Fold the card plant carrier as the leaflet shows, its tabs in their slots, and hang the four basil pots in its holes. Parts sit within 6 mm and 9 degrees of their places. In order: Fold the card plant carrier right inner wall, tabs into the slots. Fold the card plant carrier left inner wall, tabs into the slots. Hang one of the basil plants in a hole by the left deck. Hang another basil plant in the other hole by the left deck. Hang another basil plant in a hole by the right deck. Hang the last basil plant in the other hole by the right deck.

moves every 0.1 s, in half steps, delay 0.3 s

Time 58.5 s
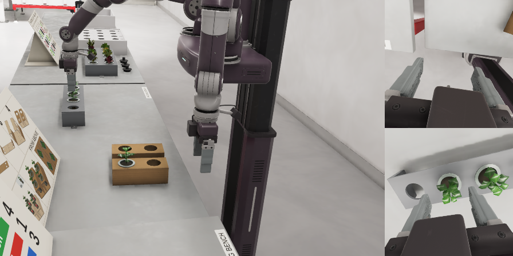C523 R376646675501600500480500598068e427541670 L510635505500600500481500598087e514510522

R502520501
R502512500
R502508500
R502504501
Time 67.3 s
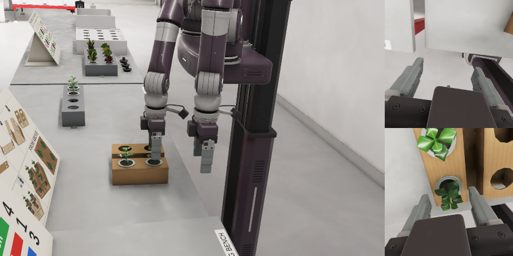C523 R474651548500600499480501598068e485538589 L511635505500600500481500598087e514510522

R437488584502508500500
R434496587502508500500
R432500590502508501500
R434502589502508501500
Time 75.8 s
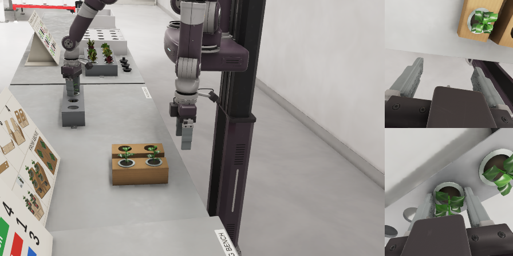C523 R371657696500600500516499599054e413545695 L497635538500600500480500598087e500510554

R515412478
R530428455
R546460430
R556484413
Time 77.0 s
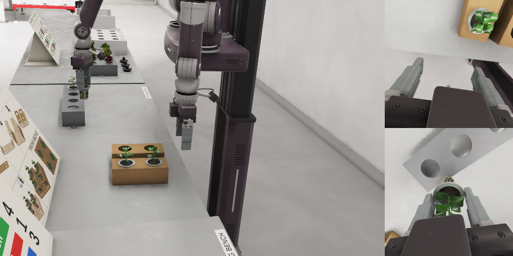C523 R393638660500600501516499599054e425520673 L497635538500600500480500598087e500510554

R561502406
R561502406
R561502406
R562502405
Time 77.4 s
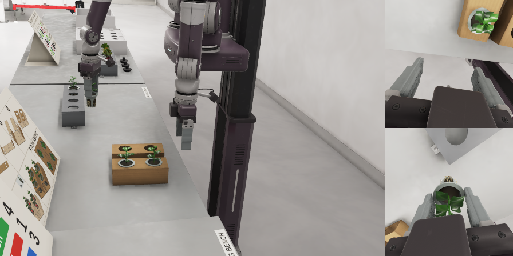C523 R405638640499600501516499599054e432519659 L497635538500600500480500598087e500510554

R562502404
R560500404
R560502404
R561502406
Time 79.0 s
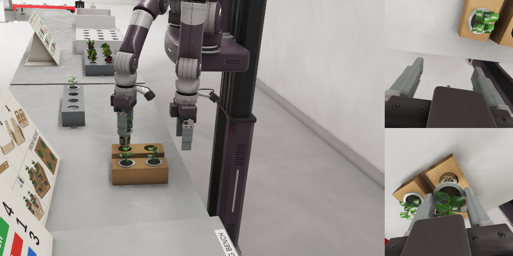C523 R448643570500600500516500599054e465541621 L497635538500600500480500598087e500510555

R502522501
R502546501
R503560503
R500554502
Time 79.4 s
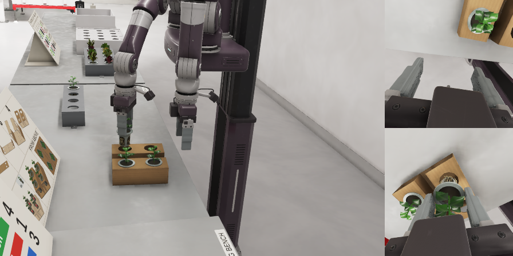C523 R448644570500600500516500599054e465541621 L497635538500600500480500598087e500510555

R500544502
R500532502
R500518502
R500510502
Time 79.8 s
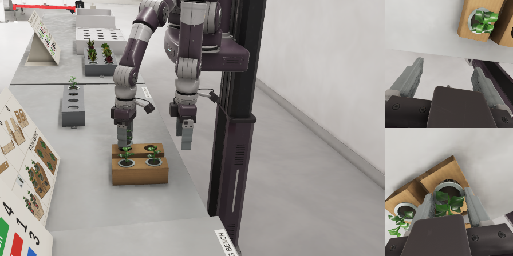C523 R448654570500600500516500599054e465552621 L497635538500600500480500598087e500510555

hold
R500500502500500500514
hold
hold
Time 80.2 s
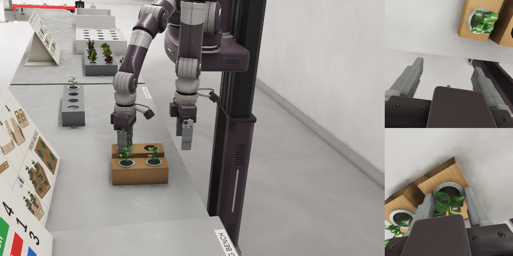C523 R448660570500600500516500599054e465557621 L497635538500600500480500598087e500510555

hold
R503490503
R503456503
R501418504
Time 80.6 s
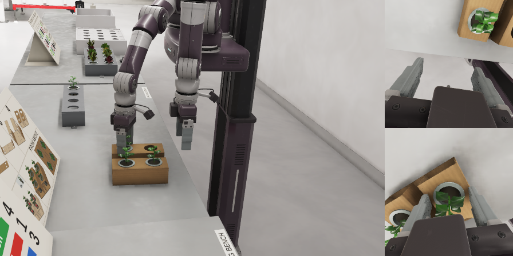C523 R448660570500600500516500599068e465557621 L497635538500600500480500598087e500510555

R496398509
R489404521500498500500
R472436553502494500500
R455470584502488500500
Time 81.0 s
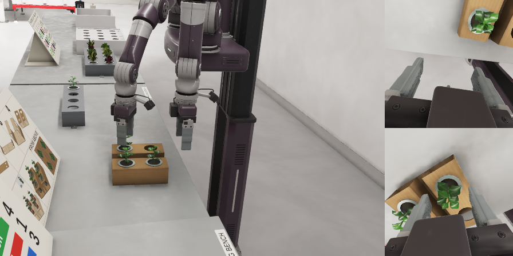C523 R448649570500600500516500599068e465549621 L497635538500600500480500598087e500510555

R447492600502486500500
R444498603502486500500
R444500605502488500500
R444500603502488500500
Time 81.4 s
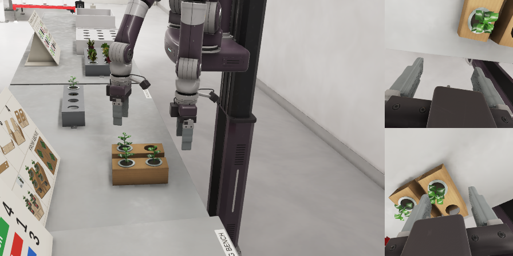C523 R441638582500600499510501599068e461531626 L497635538499600500480500598087e500510555

R446498603502486501500
R446498603502486501500
R444500605502486500500
R444500605502486500500
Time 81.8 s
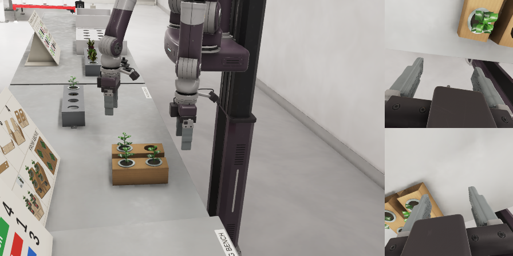C523 R429638603500600499501501600068e452524635 L497635538500600500480500598087e500510555

R446500603502486500500
R446500603500488502500
R446500603500488502500
R446500603502486501500
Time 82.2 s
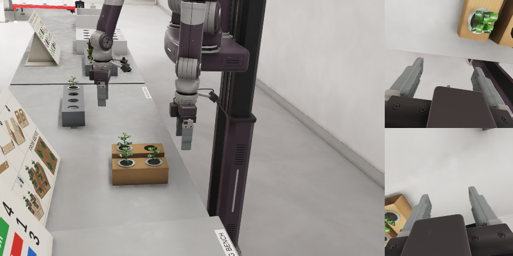C523 R418638624500600500491501600068e442520646 L497635538500600500480500598087e500510555

R444500603502486500500
R444500603502486500500
R444500603502486501500
R446500603500488502500
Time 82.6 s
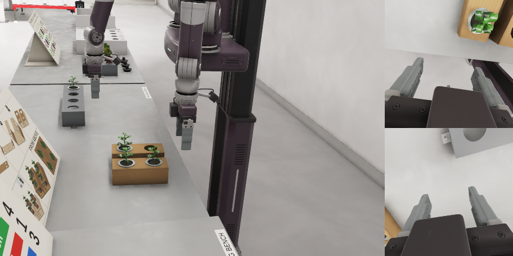C523 R406638644500600500482501598068e433518659 L497635538500600500480500598087e500510554

R446500603500488502500
R446500603502486501500
R444498603502486501500
R444500603502486500500
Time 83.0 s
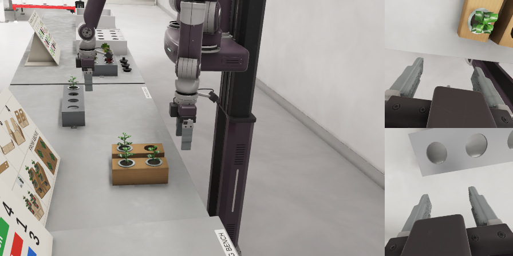C523 R394638665500600499473501596068e426519673 L497635538500600500480500598087e500510554

R446500603500488500500
R446500603500488502500
R446502603502488501500
R444504603502488501500
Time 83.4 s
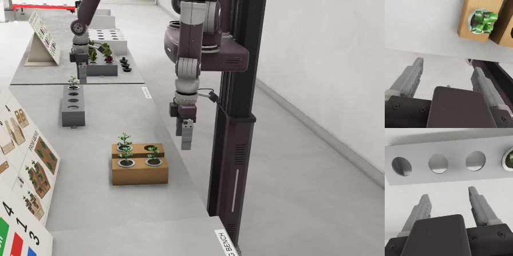C523 R383639686501600499463501593068e420522687 L497635538500600500480500598087e500510554

R444510603
R448514594500496502500
R468510562
hold
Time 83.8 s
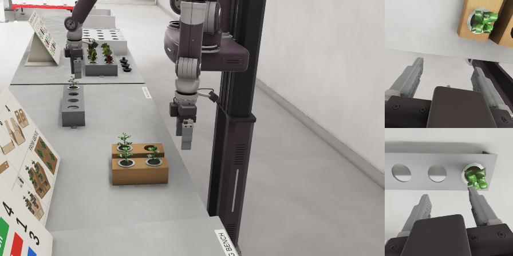C523 R373639704501600499456501590068e417528700 L497635538500600500480500598087e500510554

hold
R502498500502500501500
hold
hold
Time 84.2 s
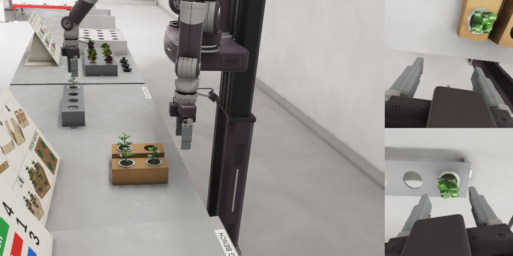C523 R365641717500600499455501589068e415536708 L497635538500600500480500598087e500510554

R500536500
R500568500
R504574499
R502554501
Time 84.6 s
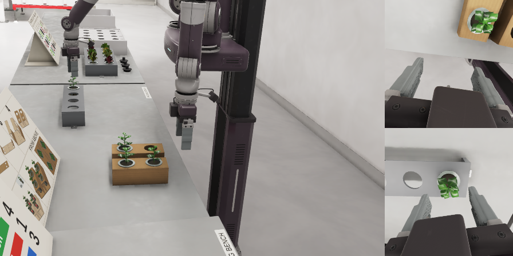C523 R365641717500600500455500589068e415536708 L497635538500600500480500598087e500510554

R502536501
R502520501
R502512500
R502510500
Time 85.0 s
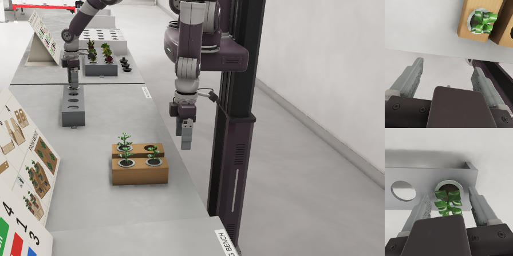C523 R365655717500600500455500589068e413548708 L497635538500600500480500598087e500510554

hold
hold
hold
hold
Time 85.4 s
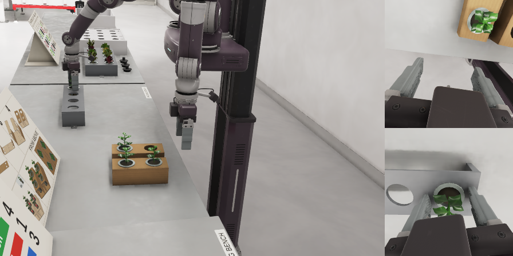C523 R365658717500600500455500589068e413551708 L497635538500600500480500598087e500510554

R500498500
R500498500500500500497
hold
R502498501500500500497
hold
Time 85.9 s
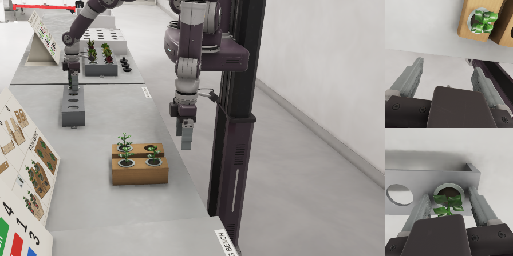C523 R365658717500600500455500589068e413551708 L497635538500600500480500598087e500510554

R502498501500500500497
hold
R502498500500500500497
hold
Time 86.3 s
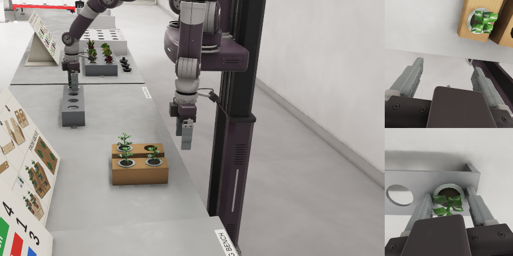C523 R365658717500600500455500589058e413551708 L497635538500600500480500598087e500510554

R502498501500500500497
hold
R502498501500500500497
hold
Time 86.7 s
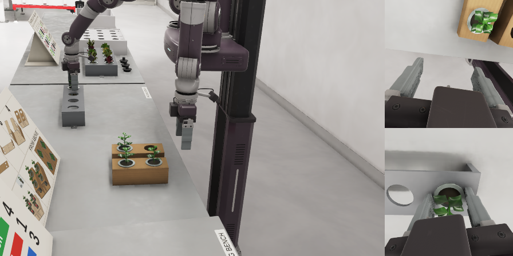C523 R365658717500600500455500589054e413551708 L497635538500600500480500598087e500510554

R502496500
R502486500
R502468500
R502438501
R503412497
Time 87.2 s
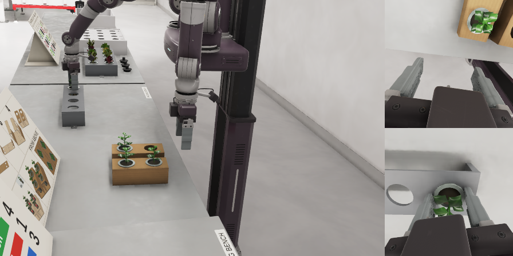C523 R365658717500600500455500589054e413551708 L497635538500600500480500598087e500510554

R515412478
R530428455
R546460430
R556484411
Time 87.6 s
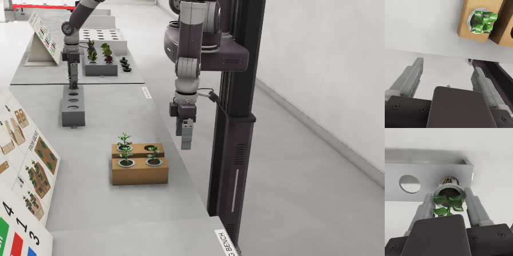C523 R365647716500600501455499589054e414540708 L497635538500600500480500598087e500510554

R561500406
R561500406
R561502406
R562500404
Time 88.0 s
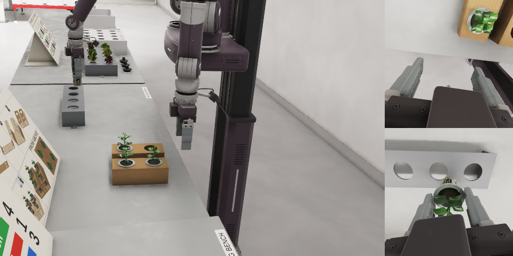C523 R375637701499600501455499589054e418526700 L497635538500600500480500598087e500510554

R562502405
R562502404
R562502404
R560500404
